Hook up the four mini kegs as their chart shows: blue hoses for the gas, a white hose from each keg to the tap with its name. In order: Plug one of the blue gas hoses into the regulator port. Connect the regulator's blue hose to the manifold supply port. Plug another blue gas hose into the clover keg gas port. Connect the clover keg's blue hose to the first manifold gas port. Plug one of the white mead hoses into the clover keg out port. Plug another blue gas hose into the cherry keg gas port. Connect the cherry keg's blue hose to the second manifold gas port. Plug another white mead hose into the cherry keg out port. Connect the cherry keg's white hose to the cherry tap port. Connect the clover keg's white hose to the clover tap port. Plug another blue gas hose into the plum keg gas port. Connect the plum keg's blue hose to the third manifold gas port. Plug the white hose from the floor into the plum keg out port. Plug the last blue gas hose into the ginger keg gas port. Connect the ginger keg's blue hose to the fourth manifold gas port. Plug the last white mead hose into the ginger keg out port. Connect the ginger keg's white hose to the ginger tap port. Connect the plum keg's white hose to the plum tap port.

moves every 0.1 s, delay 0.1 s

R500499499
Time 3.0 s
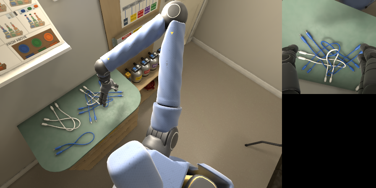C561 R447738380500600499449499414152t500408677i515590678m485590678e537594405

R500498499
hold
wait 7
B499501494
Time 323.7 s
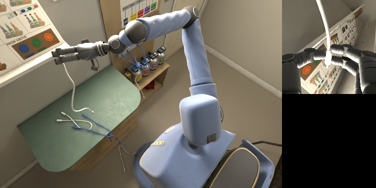C561 R412619359403521484495425434008t500483658i515512660m485515660e571622447

hold
hold
hold
hold
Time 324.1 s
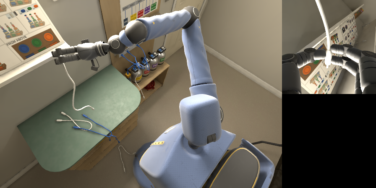C561 R412619359403521484495425434008t500483658i515512660m485515660e571622447

hold
hold
hold
hold
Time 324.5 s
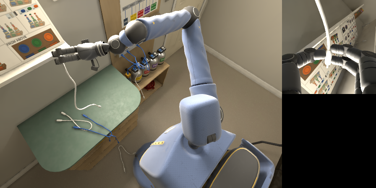C561 R412619359403521484495425434008t500483658i515512660m485515660e571622447

hold
hold
hold
hold
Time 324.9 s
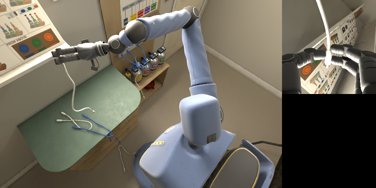C561 R412619359403521484495425434008t500483658i515512660m485515660e571622447

hold
hold
hold
hold
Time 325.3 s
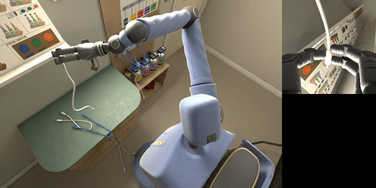C561 R412619359403521484495425434008t500483658i515512660m485515660e571622447

hold
hold
hold
hold
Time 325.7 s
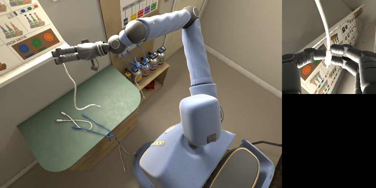C561 R412619359403521484495425434008t500483658i515512660m485515660e571622447

hold
hold
hold
hold
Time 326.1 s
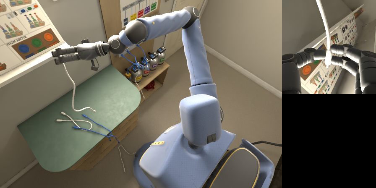C561 R412619359403521484495425434008t500483658i515512660m485515660e571622447

hold
hold
hold
hold
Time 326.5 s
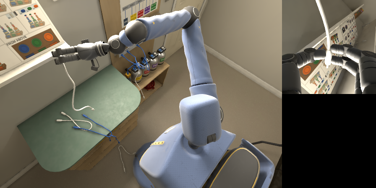C561 R412619359403521484495425434008t500483658i515512660m485515660e571622447

hold
hold
hold
hold
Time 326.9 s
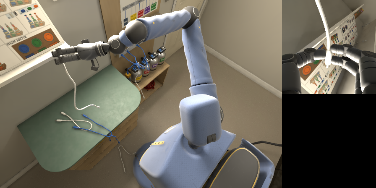C561 R412619359403521484495425434008t500483658i515512660m485515660e571622447

hold
hold
hold
hold
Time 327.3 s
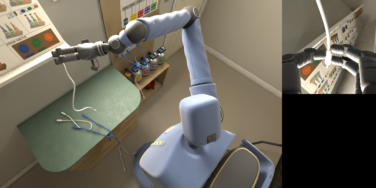C561 R412619359403521484495425434008t500483658i515512660m485515660e571622447

hold
hold
hold
hold
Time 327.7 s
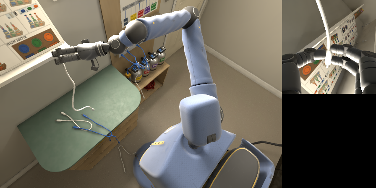C561 R412619359403521484495425434008t500483658i515512660m485515660e571622447

hold
hold
hold
hold
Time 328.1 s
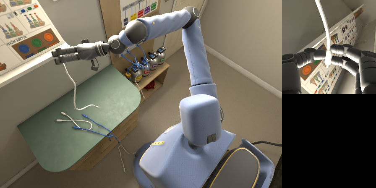C561 R412619359403521484495425434008t500483658i515512660m485515660e571622447

hold
hold
hold
hold
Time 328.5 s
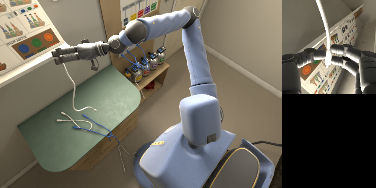C561 R412619359403521484495425434008t500483658i515512660m485515660e571622447

hold
hold
hold
hold
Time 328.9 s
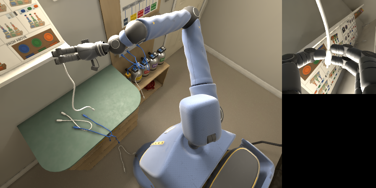C561 R412619359403521484495425434008t500483658i515512660m485515660e571622447

hold
hold
hold
hold
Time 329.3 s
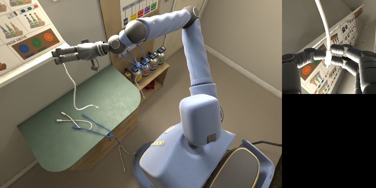C561 R412619359403521484495425434008t500483658i515512660m485515660e571622447

hold
hold
hold
hold
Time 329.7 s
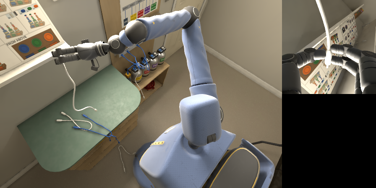C561 R412619359403521484495425434008t500483658i515512660m485515660e571622447

hold
hold
hold
hold
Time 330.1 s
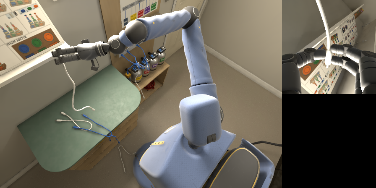C561 R412619359403521484495425434008t500483658i515512660m485515660e571622447

hold
hold
hold
hold
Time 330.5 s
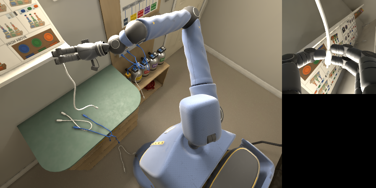C561 R412619359403521484495425434008t500483658i515512660m485515660e571622447

hold
hold
hold
hold
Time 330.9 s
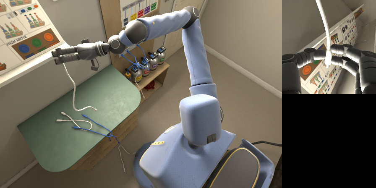C561 R412619359403521484495425434008t500483658i515512660m485515660e571622447

hold
hold
hold
hold
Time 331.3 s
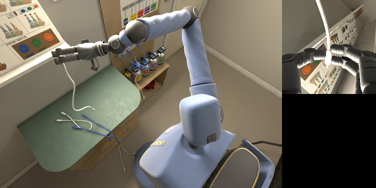C561 R412619359403521484495425434008t500483658i515512660m485515660e571622447

hold
hold
hold
hold
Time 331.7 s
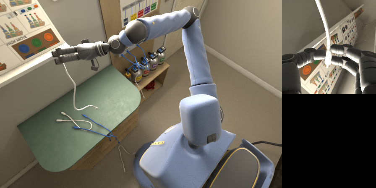C561 R412619359403521484495425434008t500483658i515512660m485515660e571622447

hold
hold
hold
hold
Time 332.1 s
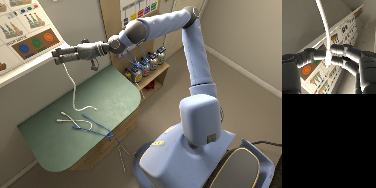C561 R412619359403521484495425434008t500483658i515512660m485515660e571622447

hold
hold
hold
hold
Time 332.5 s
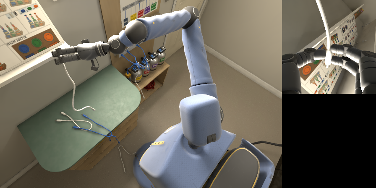C561 R412619359403521484495425434008t500483658i515512660m485515660e571622447

hold
hold
hold
hold
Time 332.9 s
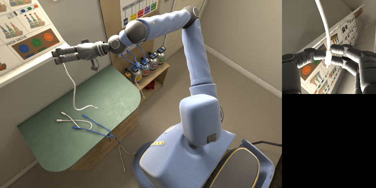C561 R412619359403521484495425434008t500483658i515512660m485515660e571622447

hold
hold
hold
hold
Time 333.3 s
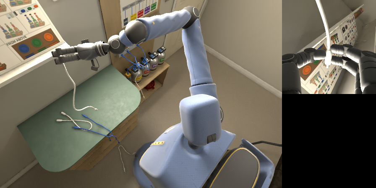C561 R412619359403521484495425434008t500483658i515512660m485515660e571622447

hold
hold
hold
hold
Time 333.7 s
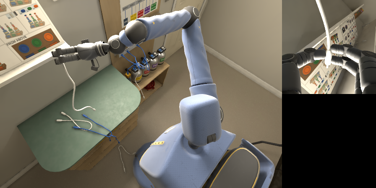C561 R412619359403521484495425434008t500483658i515512660m485515660e571622447

hold
R503499500
R506499502
R512499505
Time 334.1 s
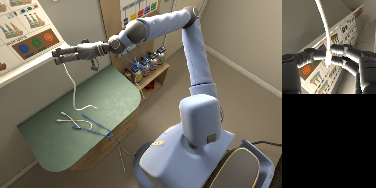C561 R412619360403521484495425434008t500483658i515512660m485515660e571622448

R517500508498500500500
R524503512496499501500
R529506516493499502500e540528513
R535509520490499503500e550536514
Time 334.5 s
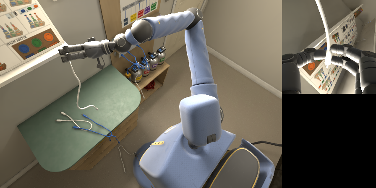C561 R420621365403519483496423437008t500483658i515512660m485515660e583629452

R539512523488500504500e557542513
R545513526486500504500e567549511
R550513529486499504500e575551505
R553513530486499504500e580550498
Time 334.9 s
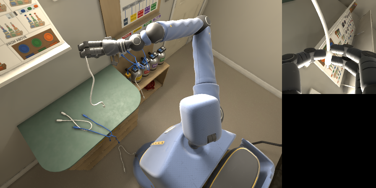C561 R437626376403511481499412452008t500483658i515512660m485515660e609646456

R553512530487499504500e582546491
R552511530487499504500e583542484
R551512530487498504500e582539477
R551513530487498504500e580534470
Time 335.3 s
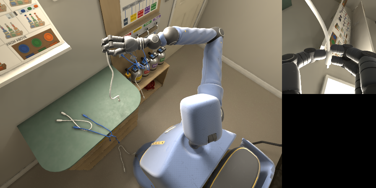C561 R459631390402502479504405469008t500483658i515512660m485515660e641662451

R552512531487498504500
R553511531487497504500
R553512532487497504500
R554512533487497505500
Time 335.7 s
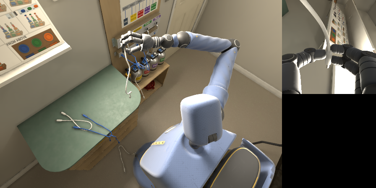C561 R481636404403494477509401488008t500483658i515512660m485515660e671672437

R556512534487496505500
R557513534486496504500
R557513534486496504500
R557513534486496504500e543498453
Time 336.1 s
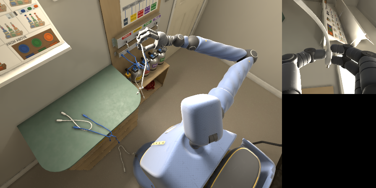C561 R504641419405484475514401508008t500483658i515512660m485515660e695673417

R557513535486496505500e535498458
R557513535486496505500e529498461
R557513535487495504500e523497468
R557513535487494504500e517499474
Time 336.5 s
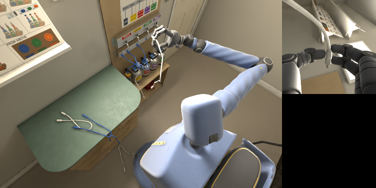C561 R524646433407475474518405525008t500483658i515512660m485515660e706672404

R556513535487494504500e513502481
R555513535487494504500
R553513535486494504500
R550515535487495504500
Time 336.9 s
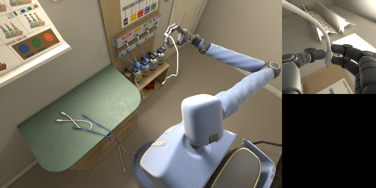C561 R547652448410466473520412544008t500483658i515512659m485515660e712672395

R546519535489496502500
R543525536491497498500
R541533536493498494500
R538539536495499490500e499506503
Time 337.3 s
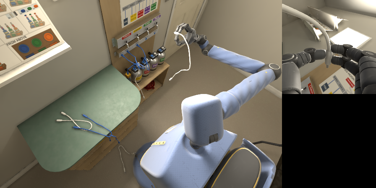C561 R567660464411462474517421558008t500483658i515512659m485515660e713674393

R535544536497500487500
R532546537498500486500
R529548537498501485500
R527547537498502484500
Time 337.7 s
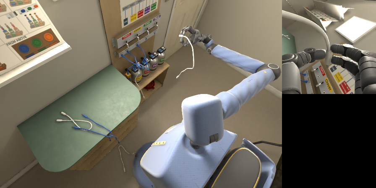C561 R583681482406478475502422563008t500483658i515512659m485515660e712674395

R527546536498502484500
R526546536499503484500
R526547537499504484500
R526547537498504484500e490497516
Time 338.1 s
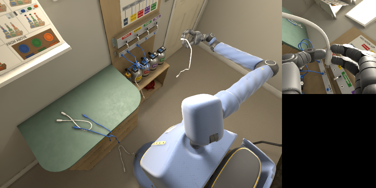C561 R594702499402498479488424564008t500483658i515512660m485515660e708670400

R526547537498505484500e490500514
R526545536499505484500e488498517
R526545535499505484500e485498521
R523543534499505485500e482500525
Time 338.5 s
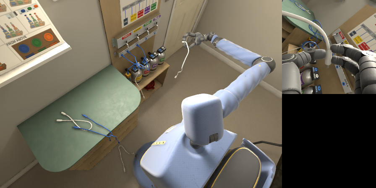C561 R605723515403517484476429567008t500483658i515512660m485515660e704670407

R521539530500506487500e482504524
R521538529500506487500e479508526
R518533526500505488500e476511528
R513534521499505488500e474518528
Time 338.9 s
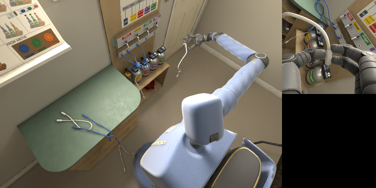C561 R613739529406532491470434569008t500483658i515512660m485515660e696672415

R510532519500505488500e473522528
R505534515499506489500
R500541512498507489500
R496537510498508491500
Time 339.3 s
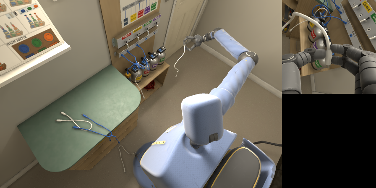C561 R617755538411545497467439572008t500483658i515512660m485515660e689679423

R493524505498507496500
R491513501498507500500
R490508500497507502500
R491508501497508503500
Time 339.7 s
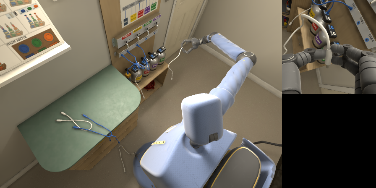C561 R615764541413550503470443577008t500483658i515512660m485515660e690678422

R490508501497508504500
R487506499496509507500
R484503498495510509500
R483502496495510511500
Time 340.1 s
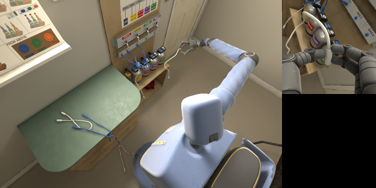C561 R610769542411544510483447583008t500483658i515512660m485515660e692677420

R482502495495509511500
R473504493493511515500
R460506490490513520500
R450508487488514523500
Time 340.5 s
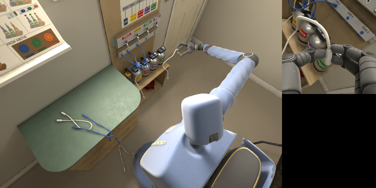C561 R600770540407531520504455589008t500483658i515512660m485515660e691681421

R445507487488512524500
R449507488489509520500
R460505492492505514500
R470503495495503509500
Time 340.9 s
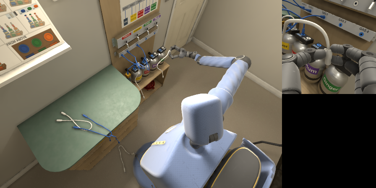C561 R580774535405509531528476593008t500483658i515512660m485515660e686691424

R473503496496501507500e490527504
R470504496496500506500e491529502
R461507495494499505500e489532503
R454508496493498505500e486531505
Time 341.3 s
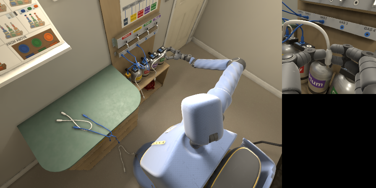C561 R568776534405503531530485594008t500483658i515512660m485515660e683701425

R454506497493498503500e485527506
R456504497494498501500e484522507
R459501496496498499500
R461500495497498498500
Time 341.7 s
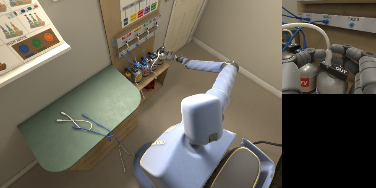C561 R552779533404502528528495596008t500483658i515512660m485515660e678707427

R464499494498498496500
R467498493499498495500
R472498492499498495500
R476499492498498496500
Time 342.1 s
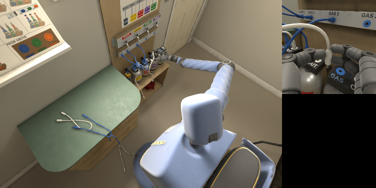C561 R536779530403506525525496597008t500483658i515512660m485515660e674710430

R480498493499499496500
R484498494499499497500
R486497495
R489498496
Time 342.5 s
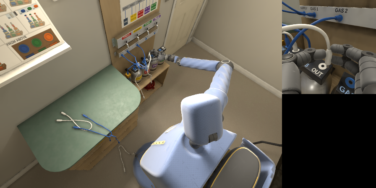C561 R527780527403511523523497597008t500483658i515512660m485515660e672710431

R493498497500500499500
R496498497
hold
hold
